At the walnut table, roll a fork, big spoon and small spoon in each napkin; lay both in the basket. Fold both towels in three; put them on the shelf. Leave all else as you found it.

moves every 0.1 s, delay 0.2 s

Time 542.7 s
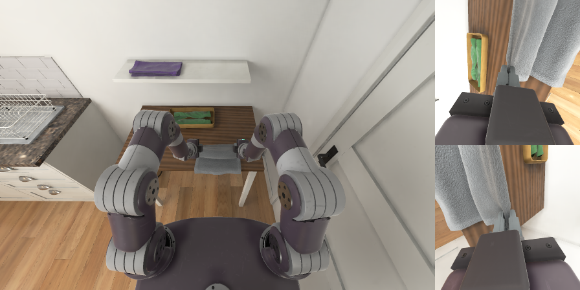C552 R523682390484570570501429571011e536578323 L472681392522569569499571429005e456578326 E500552

R500492494 L500493494
R500495467 L500495466
R500498447 L500497446
R500498487 L500498487
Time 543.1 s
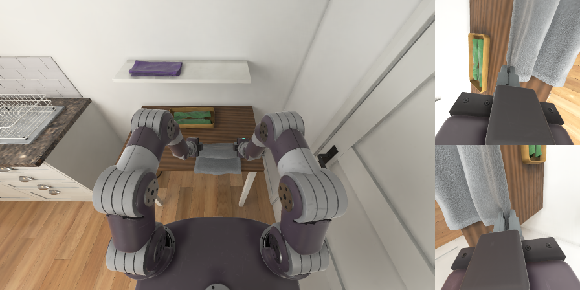C552 R523680390484570570501430571011e536575321 L472679392522569569499570429005e456575324 E500552

R500499540 L500500541
R501502545 L499502545
R501502520 L499501520
L500498501
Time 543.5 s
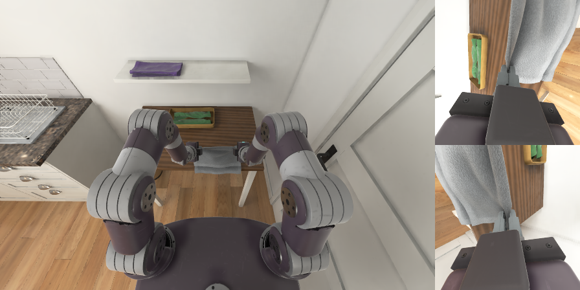C551 R523679388484570570501429571011e536575323 L472678390522569569499571429005e456575326 E500552

hold
hold
hold
hold
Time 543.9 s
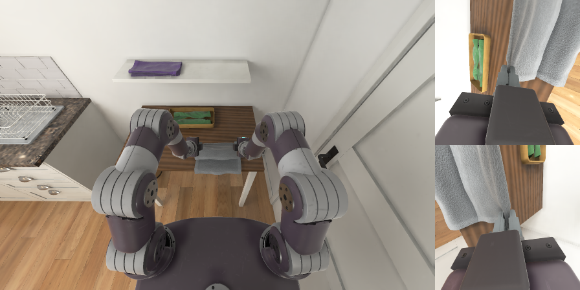C552 R523679391484570570501429571011e536575321 L472678393522569569499571429005e456575324 E500552

hold
hold
hold
R500497498 L500498498
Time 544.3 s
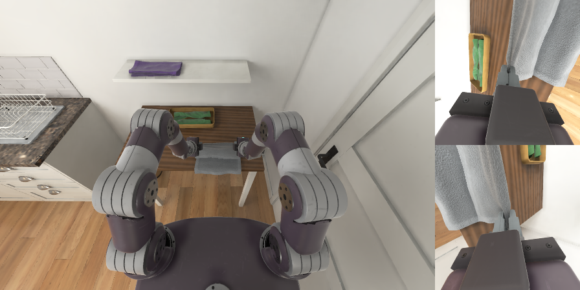C552 R523680391484570570501430571011e536576321 L472679393522569569499570429005e456576324 E500552

R500498498 L500498498
hold
hold
hold
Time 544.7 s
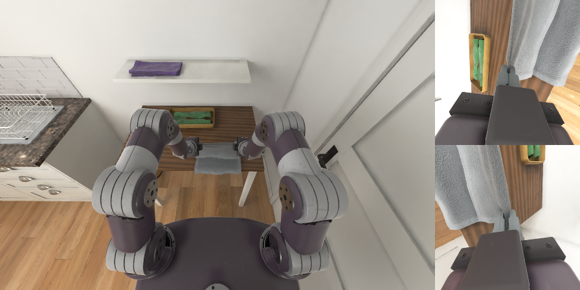C552 R523679391484570570501429571011e536575322 L472678393522569569499571429005e456575324 E500552

hold
hold
R500499500 L500499500
R500499501 L500499501500499501500
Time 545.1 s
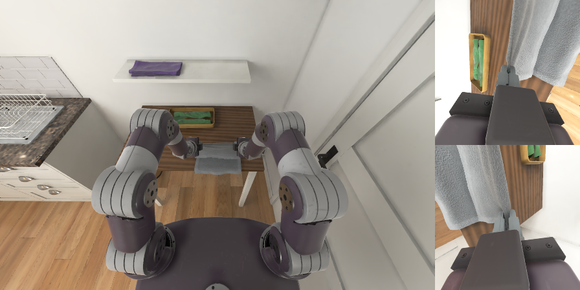C552 R523679391484570570501430571011e536575322 L472678393522569569499571429005e456575324 E500552

R501498502500501499500 L500499502500498502500
R501498503 L500498503501498502500
R500498504501501499500 L500498504501497502500
R500498504501502498500 L500498505501497503500
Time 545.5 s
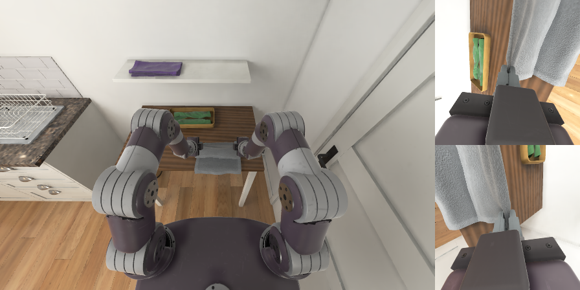C552 R523679391485570570501430571011e536575322 L472678394520570569499570429005e456575324 E500552

R500498504 L500498504500497503500
R500498504500501499500 L500498503500497502500
L500498503
R500499501500501499500 L499499502501499501500
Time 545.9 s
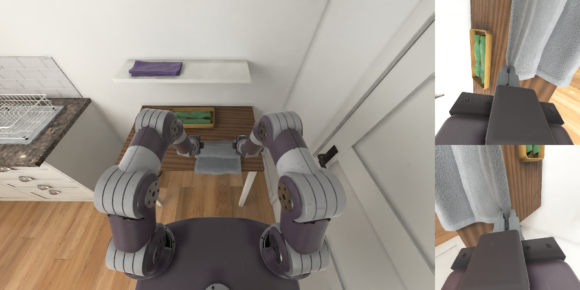C552 R523679394488570570501429571011e535576322 L472678396515570570499570429005e458576324 E500552

R500499500 L499499500
hold
hold
hold
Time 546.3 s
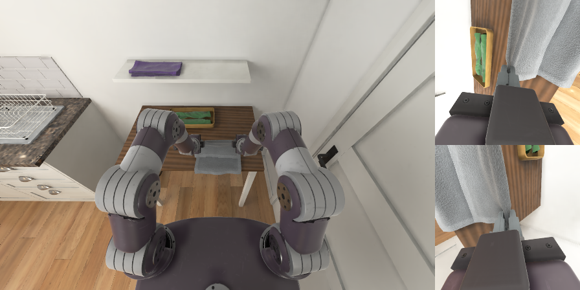C552 R523679395490570570501429571011e534576322 L472678397512570570499571429005e459576324 E500552

hold
R501500500 L500499500
hold
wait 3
R500499500 L499499500
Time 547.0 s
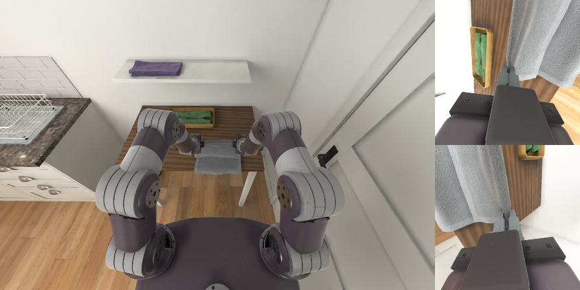C552 R524679395490570570501429571011e534576323 L472678397512570570499571429005e459576324 E500552

R500499501 L499499501
R500498503 L500499503
R499497504 L500499504
R499498505 L500499505
R500498505 L500498505
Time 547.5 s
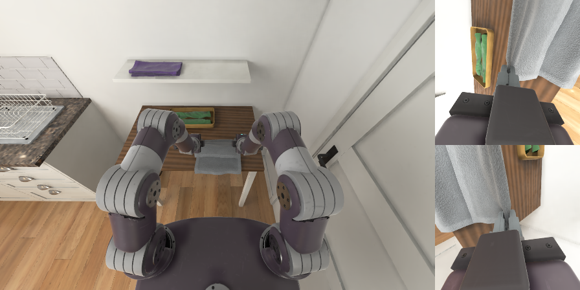C552 R524679396490570570501429571011e534577323 L472678398512570570499571429005e459576325 E500552

R500498503 L500498503
R500498501 L500498501
R500499500 L499498500
hold
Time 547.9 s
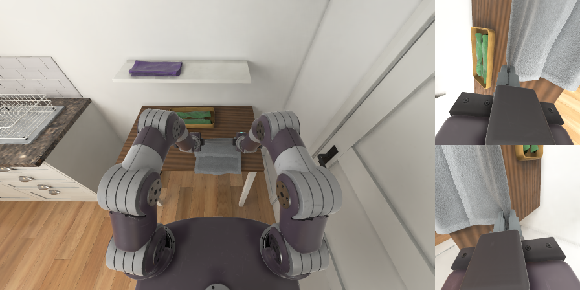C552 R523678398490570570501429571011e534577323 L472678400512570570499571429005e459577325 E500552

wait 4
L500499499
hold
hold
R500499497 L500499497500500501500
R500499494 L500500494
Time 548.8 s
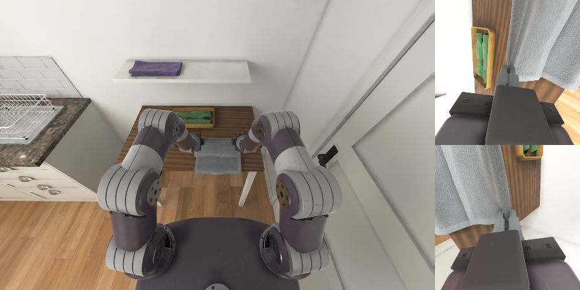C552 R523678399490570570501429571011e534577324 L472678401512570570499571429005e459577326 E500552

R500500491499500500500 L500500491499499500500
R500501489 L500501489
R500502487499500500500 L500502487499500500500
R500503487499500500500 L500503486498500500500
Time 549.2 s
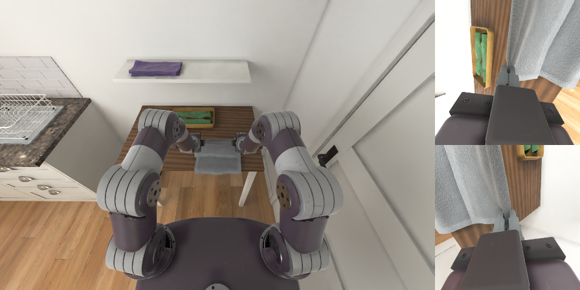C552 R523679396490571570501430571011e534576323 L472678399512571570499570429005e459576325 E500552

R500505486498499500500 L500504487
R500505487 L501505488
R500506489 L501507488
R500508489500500501500 L500508488500501500500
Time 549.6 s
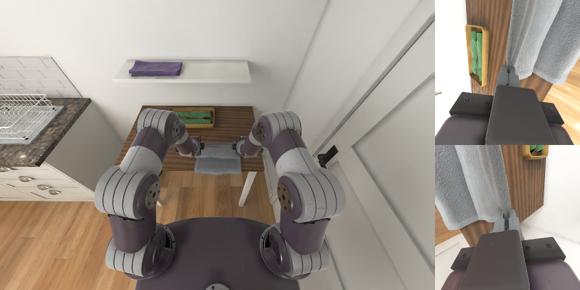C552 R523680391489572568500431573011e534576322 L472679393511572568500568427005e460575324 E500552

R500510489 L500509489
R500509490 L500509490
R500509491 L500510490
R500510490 L500510491
